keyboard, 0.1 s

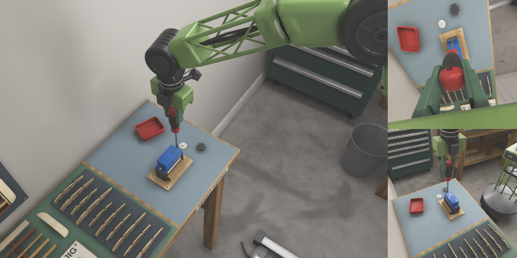R -63 798 664, 0 100 0, 79 0 -61, 31. Base. Camera 1886, -1 79 62, 100 1 0

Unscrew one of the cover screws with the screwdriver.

> f1 q4 x31
